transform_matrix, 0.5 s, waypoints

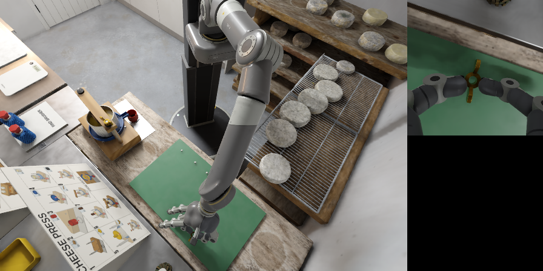R 793 -319 42, 27 -33 -90, -69 -72 6, 13, tips 0 -22 157, 30 114 166, 0 14 159, -30 114 166. Base. Camera 827 -331 856, -44 19 -88, 31 95 5
matrix: 0.668 -0.694 0.270 0.793 -0.612 -0.718 -0.333 -0.319 0.424 0.057 -0.904 0.042; gripper: 0.013; thumb: 0.000 -0.022 0.157; index: 0.030 0.114 0.166; middle: 0.000 0.014 0.159; ring: -0.030 0.114 0.166
base: 0.000 0.000 0.000

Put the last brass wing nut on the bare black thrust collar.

matrix: 0.668 -0.695 0.268 0.706 -0.613 -0.717 -0.332 -0.373 0.423 0.058 -0.904 0.102; gripper: 0.000; thumb: 0.000 -0.015 0.154; index: 0.030 0.099 0.175; middle: 0.000 0.005 0.155; ring: -0.030 0.099 0.175
